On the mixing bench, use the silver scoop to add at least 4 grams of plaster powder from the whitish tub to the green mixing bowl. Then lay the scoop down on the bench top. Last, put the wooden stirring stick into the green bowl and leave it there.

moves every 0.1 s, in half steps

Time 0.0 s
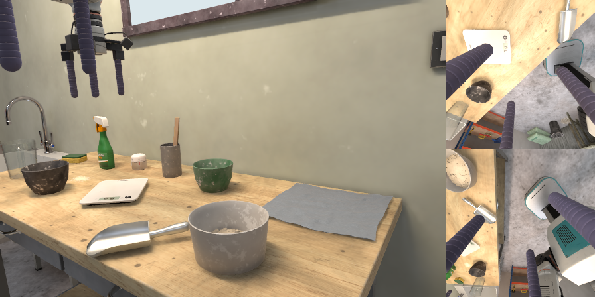C512 R445497342500600500531500405116e436459247 L417506453500600500531500405116e391454359

R498498496 L498498496
hold
L500498498500498500500
L502502498500496500500
L504506496500494500500
L506508496498492500500e500500506
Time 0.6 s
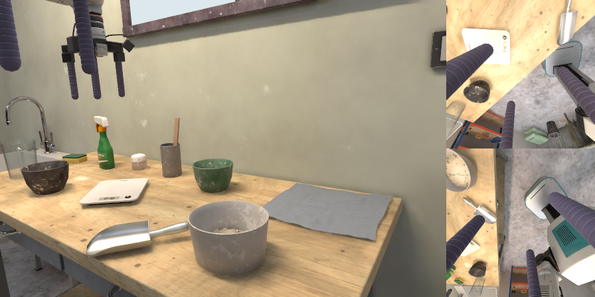C512 R445497342500600500531500405116e436459247 L418507453500600499535500406116e392455359

L508510496498488500500e498498510
L510514498498486500500e500500510
L512516495498484500500e502502510
L514518495498482500500e500502510
L514520495498480500500e501502512
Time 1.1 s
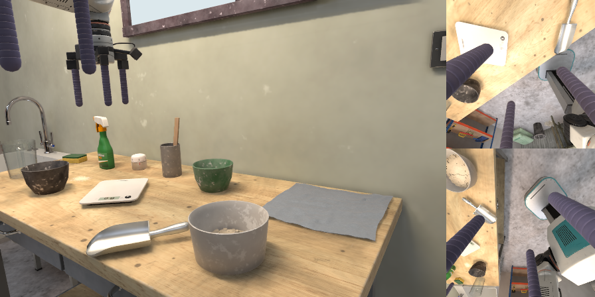C512 R445497342500600500531500405116e436459247 L422512453500600497549498413116e391454361

L516524493496478500500e503502512
L518526491496476502500e503502514
L522528491496474502500e501502514
L524528491496472502500e501502516
L523530489496470502500e501502514
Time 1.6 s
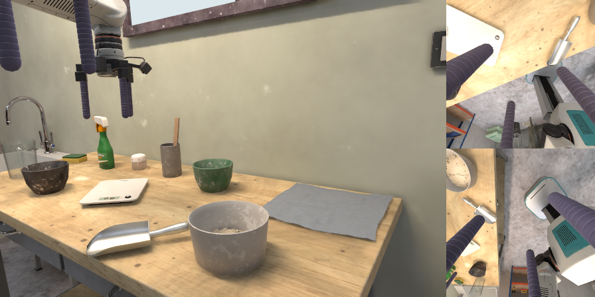C512 R445497342500600500531500405116e436459247 L428521451499600493569496428116e391454364

L523530487496468502500e501502514
L523532485496468502500e501504516
L527532485496468502500e501504516
L529532483496466502500e501502516
L529532481496466502500e499502516
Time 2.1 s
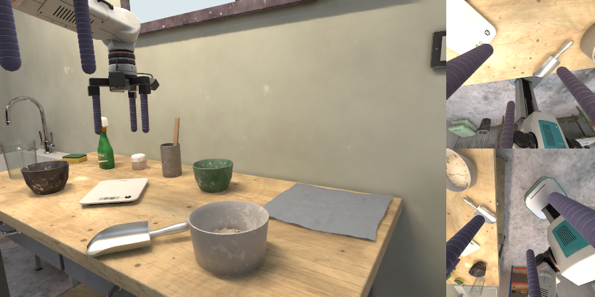C512 R445497342500600500531500405116e436459247 L436530447499599488588495454116e390455368

L529532479496466502500e499502518
L529530479496466504500e501504518
L529530477496466504500e501504518
L529530475496466504500e499504516
L531528473496464502500e499502516
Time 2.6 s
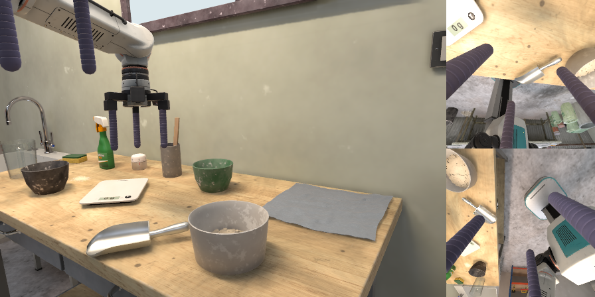C512 R445497342500600500531500405116e436459247 L444540442499599484599498485116e390455372

L531526471496466502500e499502516
L529524471496466504500e501504516
L529522471496468504500e501504516
L529522469496468502500e499504516
L527520469496468502500e499504516
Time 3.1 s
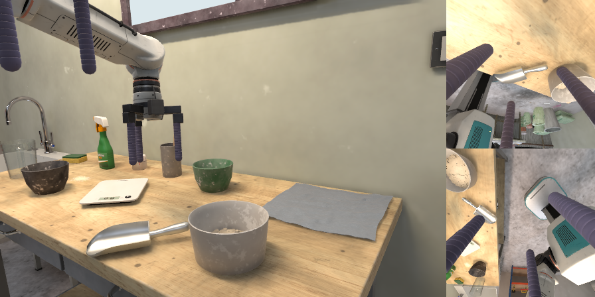C512 R445497342500600500531500405116e436459247 L453547434502598481598502518116e389455375

L527518469496470504500e501504516
L525516471496472504500e501504516
L525514471496474502500e501504514
L523512471496474502500e501504512
L521508471496476502500e501504512
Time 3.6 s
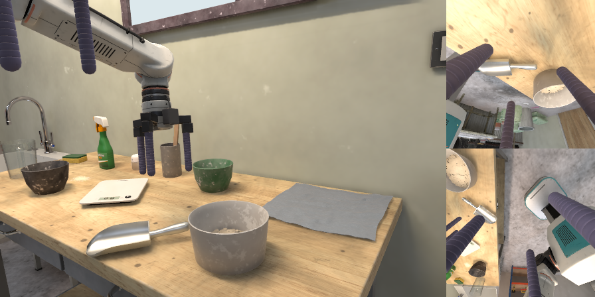C512 R445497342500600500531500405116e436459247 L460552426503597478590507543116e388456378

L519508473496478502500e501504512
L517506475498480502500e501504512
L517506475498482502500e500504510
L515504479498484500500e502504510
L511502481498484500500e502504510
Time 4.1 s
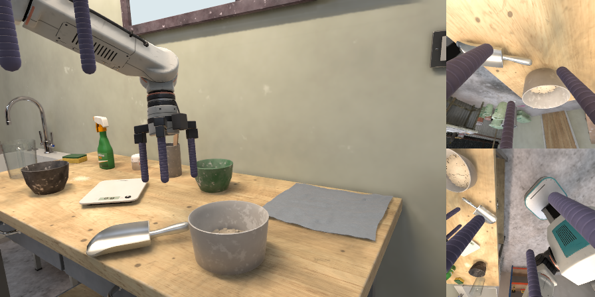C512 R445497342500600500531500405116e436459247 L465554421506597476581510558116e387456380

L509500482498486502500e502504510
L509500486498490502500
L507500488498492500500
L504500490
L502498492500498500500e500504508
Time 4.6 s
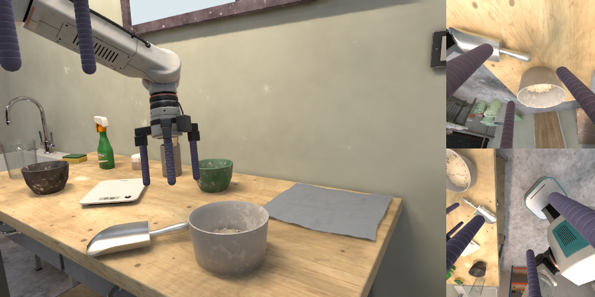C512 R445497342500600500531500405116e436459247 L467555418506597475576511564116e387456381

L500498496500498500500e500504510
L498498498
hold
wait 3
L498496496
L496494496
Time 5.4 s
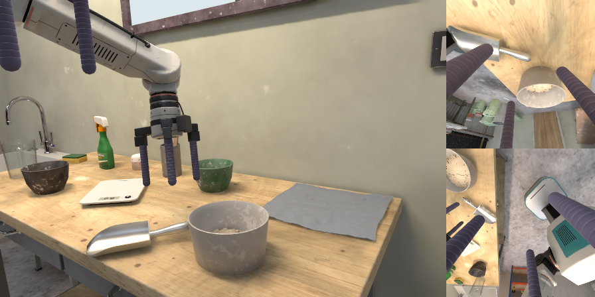C512 R445497342500600500531500405116e436459247 L467555418507597475575511565116e387456382

hold
L498498496
hold
L500498498500500500460
L500506496500500500460
L500518492500500500460
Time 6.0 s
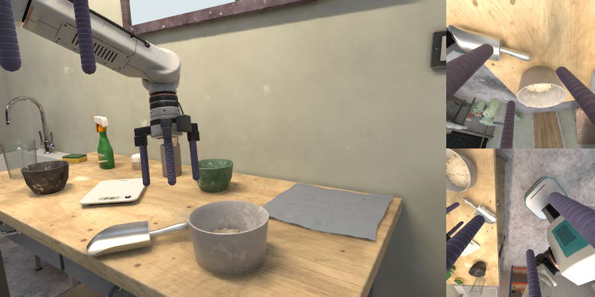C512 R445497342500600500531500405116e436459247 L467555417507597475575512565107e387456382

L501538486500500500460
L503560480500500500476
L503558482
L501542486
L500522492
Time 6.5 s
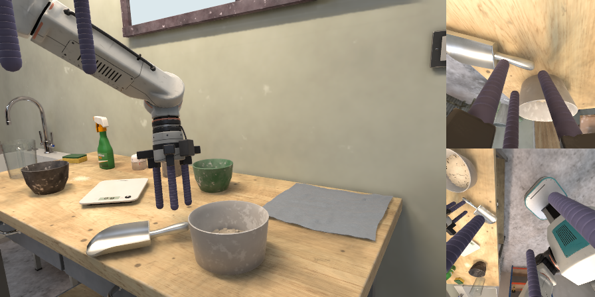C512 R445497342500600500531500405116e436459247 L468568414506597475576512564056e391459382

hold
hold
hold
L500500496
L500506494
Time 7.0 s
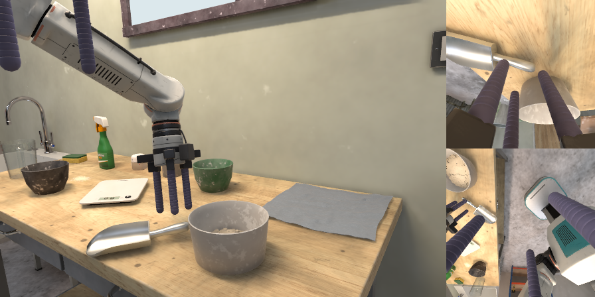C512 R445497342500600500531500405116e436459247 L468570413506597475576512565056e392459382

L500514492500502500500
L500524490
L500534490
L501536488
L501532488
